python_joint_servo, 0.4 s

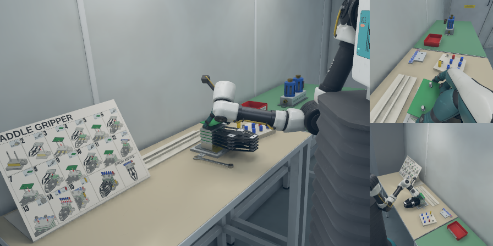R joints 13 1 90 -47 -97 132, 450 -384 966, 50 -32 -81, -60 -79 -6, 61, tips 16 -4 125, 15 98 126, 7 45 62, -11 43 56, -22 42 51. Torso joints 463. Base. Camera 425 839 1394, 11 -94 -33, -99 -9 -7
arm.servo_j([0.231, 0.016, 1.564, -0.816, -1.689, 2.305])
arm.gripper.move(0.061)
arm.move_thumb(0.016, -0.004, 0.125)
arm.move_index(0.015, 0.098, 0.126)
arm.move_middle(0.007, 0.045, 0.062)
arm.move_ring(-0.011, 0.043, 0.056)
arm.move_little(-0.022, 0.042, 0.051)
torso.move(0.463)
base.move(0.000, 0.000, 0.000)

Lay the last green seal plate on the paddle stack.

arm.servo_j([0.269, 0.014, 1.467, -0.834, -1.711, 2.274])
arm.gripper.move(0.046)
arm.move_thumb(0.014, 0.008, 0.127)
arm.move_index(0.015, 0.086, 0.129)
arm.move_little(-0.021, 0.041, 0.052)
